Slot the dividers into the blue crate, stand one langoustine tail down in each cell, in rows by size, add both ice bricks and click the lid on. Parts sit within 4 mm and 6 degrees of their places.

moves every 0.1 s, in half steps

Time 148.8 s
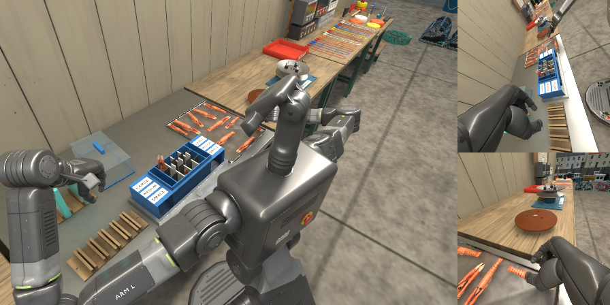C543 R553711543448579533553500585009t515529625i515564625m506543574r490540566l479539560e631652469 L426645357500600500480500402010t515471624i516435626m506457574r490460566l479460559e430653284

R498500501
R500500500
hold
R500502500
R500520500
R499540498
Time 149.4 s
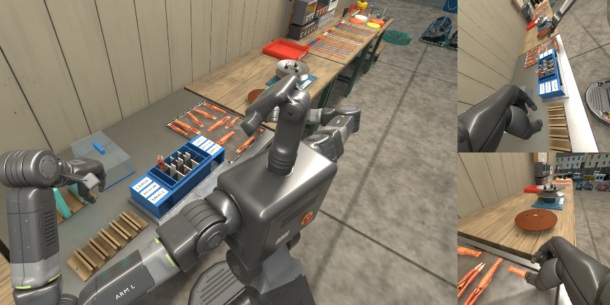C543 R553713543448579533553500585009t515529625i515564625m506543574r490540566l479539560e630653469 L426645357500600500480500402010t515471624i516435626m506457574r490460566l479460559e430653284

R495544494
R493532490
R496506488
R504482491
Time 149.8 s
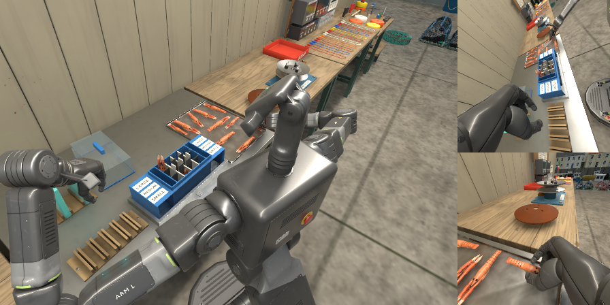C543 R552719541448579533553500585009t515529625i515564625m506543574r490540566l479539560e629655469 L426645357500600500480500402010t515471624i516435626m506457574r490460566l479460559e430653284

R528466484500504500500
R546466472500506500500
R555476467500508500500
R547486469500508500500
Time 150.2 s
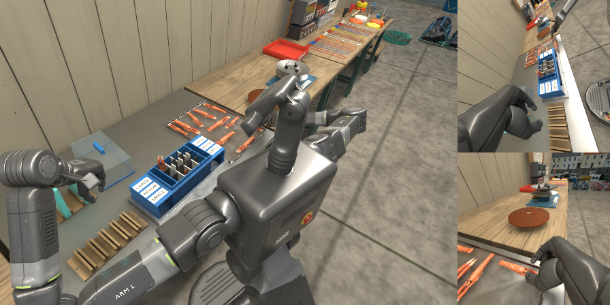C543 R560713536449579535556500583009t515529625i515564625m506543574r490540566l479539560e636650465 L426645357500600500480500402010t515471624i516435626m506457574r490460566l479460559e430653284

R528494481
hold
hold
hold
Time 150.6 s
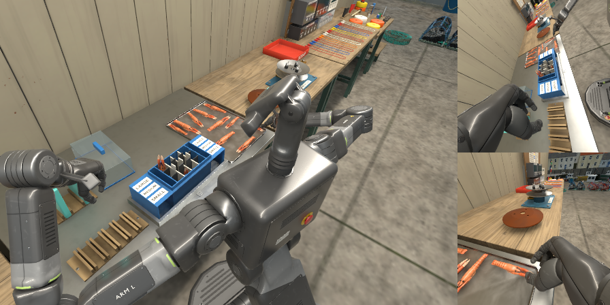C543 R564713533450579536558500582009t515529625i515564625m506543574r490540566l479539560e638648463 L426645357500600500480500402010t515471624i516435626m506457574r490460566l479460559e430653284

hold
R496520502500502500500
R496540502499506498500
R496552502
